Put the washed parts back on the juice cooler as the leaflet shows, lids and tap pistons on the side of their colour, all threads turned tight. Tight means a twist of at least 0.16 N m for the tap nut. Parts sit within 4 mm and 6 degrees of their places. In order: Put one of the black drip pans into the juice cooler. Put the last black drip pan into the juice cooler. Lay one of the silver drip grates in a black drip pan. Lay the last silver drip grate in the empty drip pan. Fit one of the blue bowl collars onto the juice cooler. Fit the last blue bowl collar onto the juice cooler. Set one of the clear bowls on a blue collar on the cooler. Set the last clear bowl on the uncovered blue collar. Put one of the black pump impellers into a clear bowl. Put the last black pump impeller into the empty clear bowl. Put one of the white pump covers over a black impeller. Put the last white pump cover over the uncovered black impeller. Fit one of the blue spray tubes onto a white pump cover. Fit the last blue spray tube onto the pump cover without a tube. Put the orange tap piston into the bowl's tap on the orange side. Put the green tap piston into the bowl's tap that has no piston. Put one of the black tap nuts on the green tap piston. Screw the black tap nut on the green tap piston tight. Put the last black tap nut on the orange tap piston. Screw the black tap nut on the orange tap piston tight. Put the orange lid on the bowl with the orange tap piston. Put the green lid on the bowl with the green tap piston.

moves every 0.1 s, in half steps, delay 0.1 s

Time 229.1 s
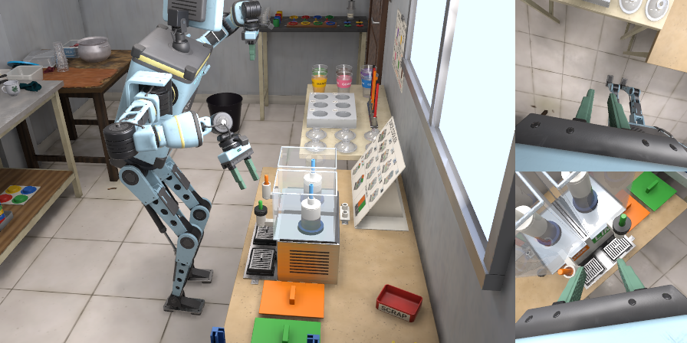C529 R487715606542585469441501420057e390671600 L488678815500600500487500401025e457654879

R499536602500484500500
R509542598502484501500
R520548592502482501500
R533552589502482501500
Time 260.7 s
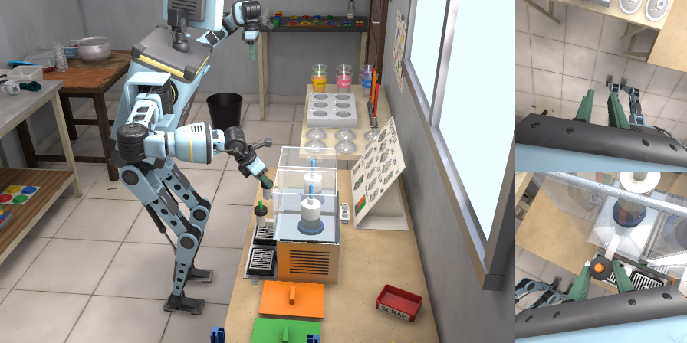C529 R501723618547586521541499409039e399673599 L488678815500600500487500401025e457654879

R501500498500572500500
R501500498500570500500
R500500500500570500500
R500500500500574500500
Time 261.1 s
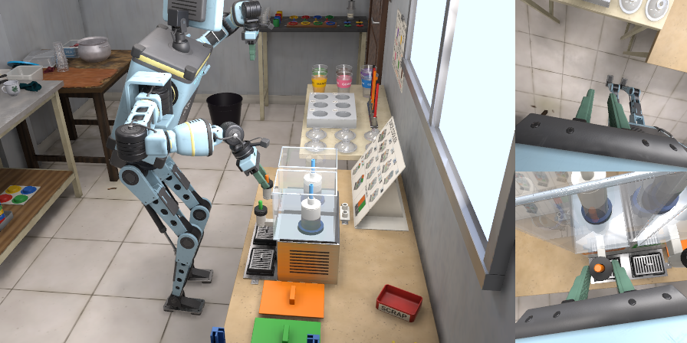C529 R501723618551586494489500401039e398673599 L488678815500600500487500401025e457654879

R501500498502580501500
R501500498502586501500e571496503
R501500498500594500500
R499500497500602500500
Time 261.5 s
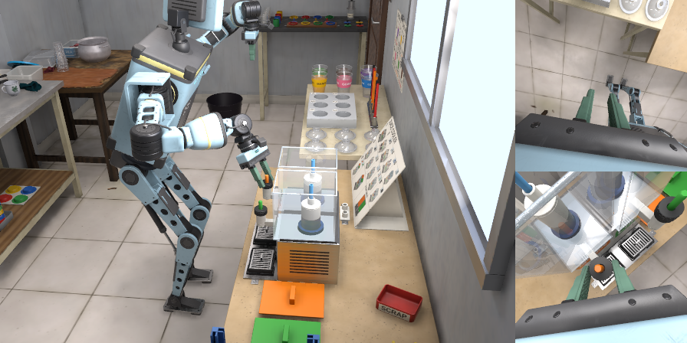C529 R501723617539586466433501426039e409673600 L488678815500600500487500401025e457654879

R498500499500582500510
R499500502500540500508
hold
hold
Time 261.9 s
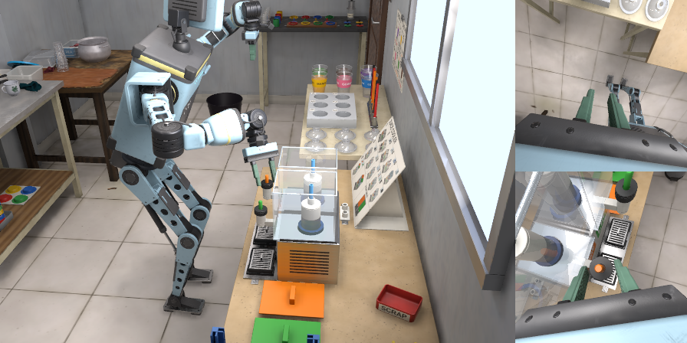C529 R501723618519586453406502465047e425673603 L488678815500600500487500401025e457654879

R501500498500474500500
R503502499500432500500
R500500500500406500500
R499498502500404500500
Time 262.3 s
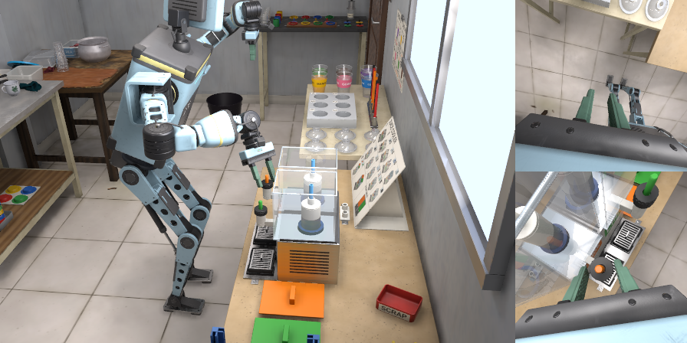C529 R501723617534586461423501436047e418673601 L488678815500600500487500401025e457654879

R499500502500410500500
R502500501500418500500
R502500501500426500500
R499500502500428500500
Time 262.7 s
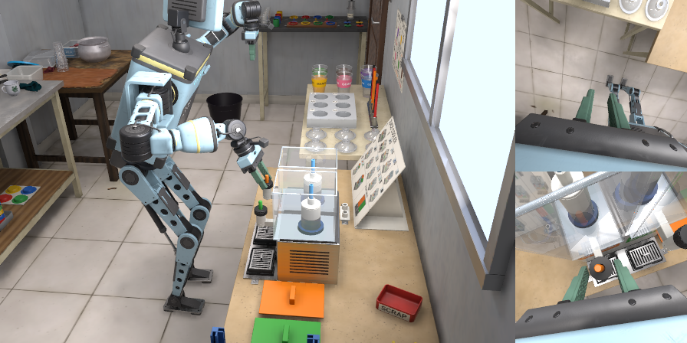C529 R501723618550586489478500402047e401673599 L488678815500600500487500401025e457654879

R500500500500428500500
R502500501500428500500
R501500503500430500500
R499500502500428500500
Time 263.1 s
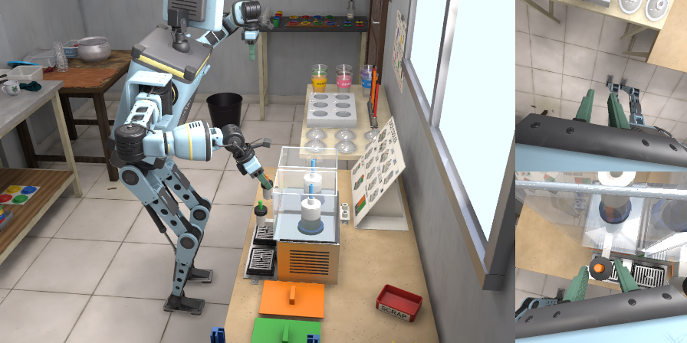C529 R501723618547586519538500408047e398673599 L488678815500600500487500401025e457654879

R499500502500424500500
R499500502498422499500
R499500502499438497486e539496500
R499500502501470498500
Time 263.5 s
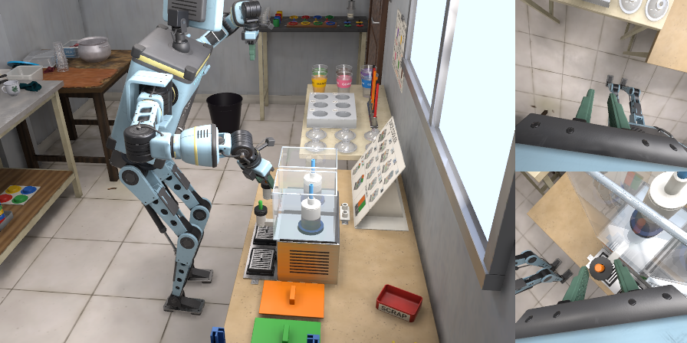C529 R501723618533586539577499437046e405673599 L488678815500600500487500401025e457654879

hold
hold
R500500500499518502500
R501500498499550502500
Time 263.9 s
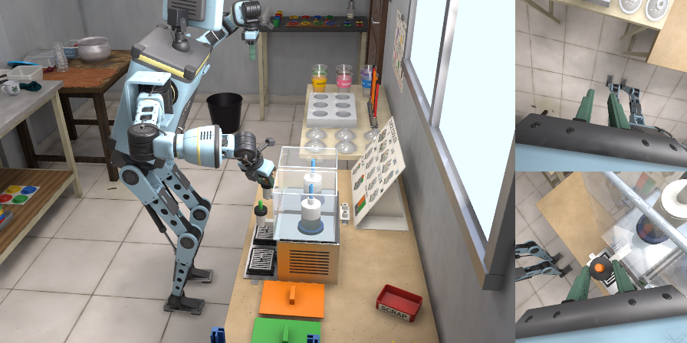C529 R501723618532586540579499438039e406673599 L488678815500600500487500401025e457654879

R499500497500572500500
R498500499500574500500
R500500500500572500500
R500500500500572500500
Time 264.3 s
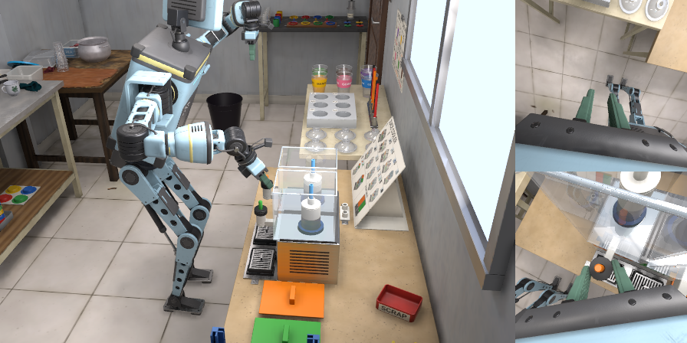C529 R501723618547586521541499409039e399672599 L488677815500600500487500401025e457654879

R501500498500572500500
R501500498500570500500
R501500498500570500500
R500500500500574500500
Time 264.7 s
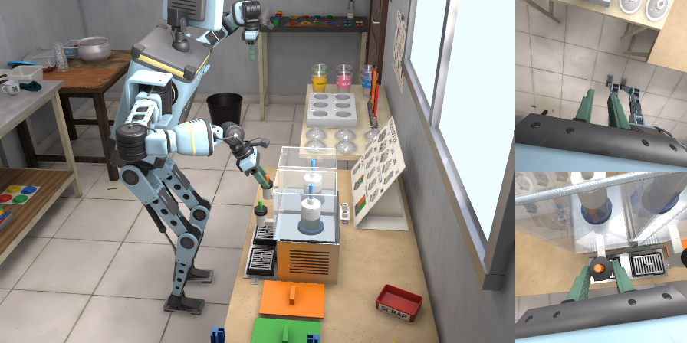C529 R501723618551586494488500401039e398672599 L488678815500600500487500401025e457654879

R501500498500580500500
R501500498500586500500e569500502
R499500497500594500500
R499500497502602501500
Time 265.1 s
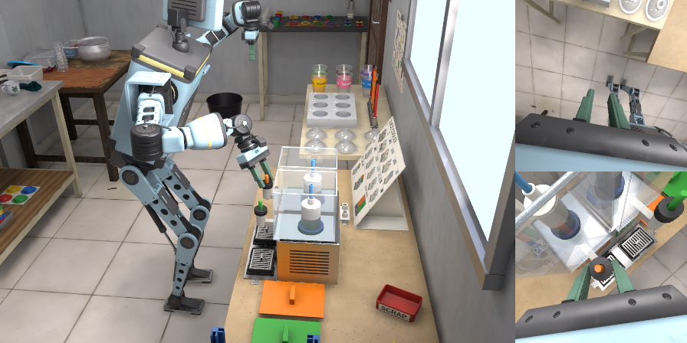C529 R501723617539586466433501426039e409673600 L488678815500600500487500401025e457654879

R500500500500582500510e581496519
R499500502498540499508
hold
R498502499
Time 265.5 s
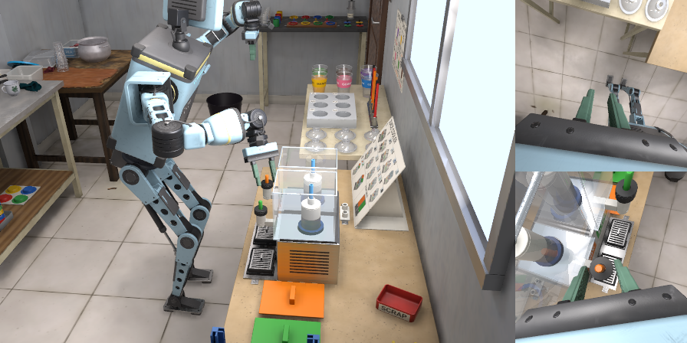C529 R501723617519586452406502465047e425672603 L488678815500600500487500401025e457653879

R501500498502474501500
R503500499502432501500
R500500500500406500500
R499500502500406500500
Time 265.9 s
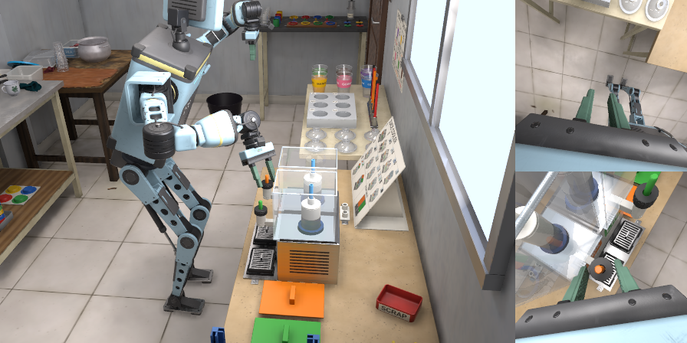C529 R501723617537586464430501429047e413673600 L488678815500600500487500401025e457654879

R501500503500410500500
R501500503500416500500
R502500501500424500500
R500500500500428500500
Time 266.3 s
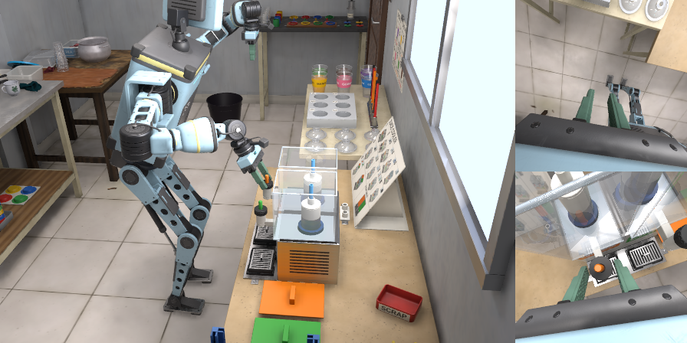C529 R501723618550586489479500402047e401672599 L488678815500600500487500401025e457654879

R499500502500430500500
R499500502500430500500
R500500500500428500500
R501500503500426500500
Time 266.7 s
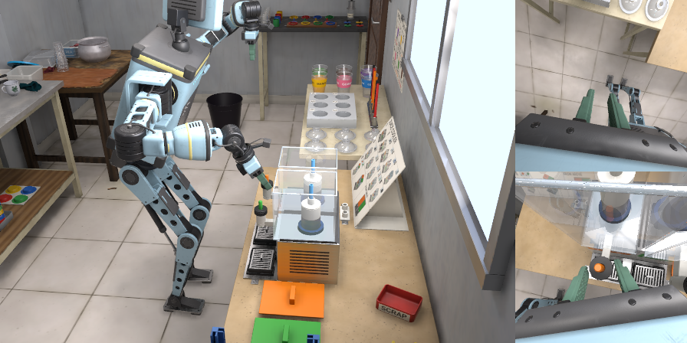C529 R501723618549586516531500405047e397672599 L488678815500600500487500401025e457654879

R501500503500424500500
R499500502500422500500
R499500502501438498486
R499500502499470497500
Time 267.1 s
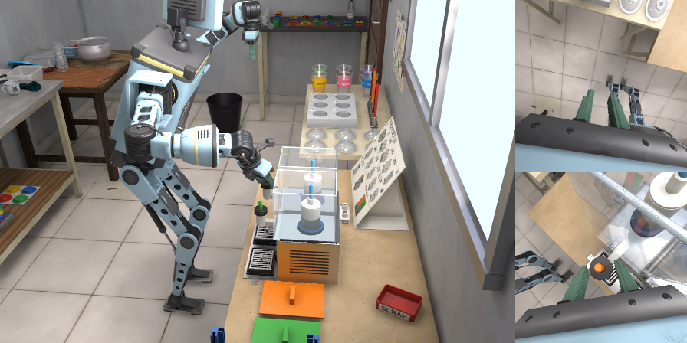C529 R501723618533586540577500437047e405673599 L488678815500600500487500401025e457653879

hold
hold
R500500500499518502500
R501500498499550502500
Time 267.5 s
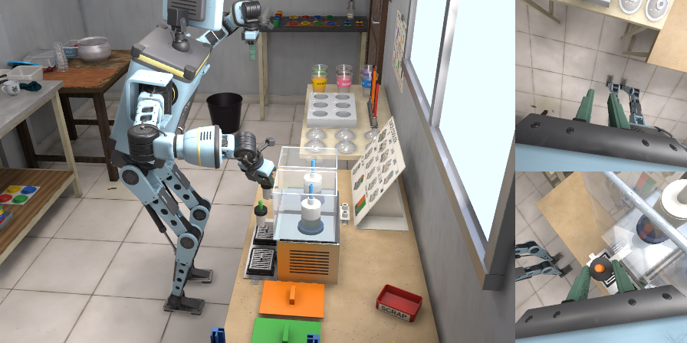C529 R501723618531586541581499441039e407673599 L488678815500600500487500401025e457653879

R501500498500572500500
R498500499500576500500
R498500499500574500500
R501500498500572500500
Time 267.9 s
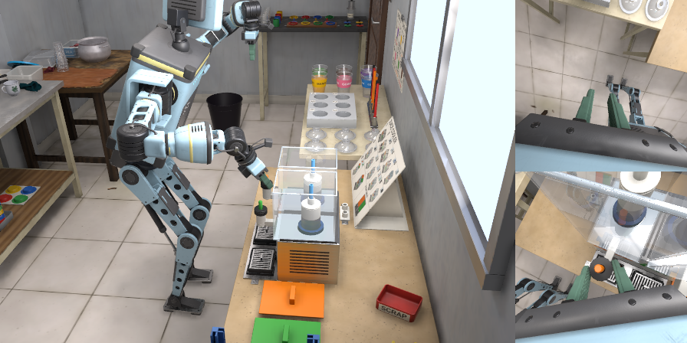C529 R501723618547586521541500409039e399672599 L488678815500600500487500401025e457653879

R501500498500570500500
R500500500500570500500
R500500500500572500500
R500500500500574500500
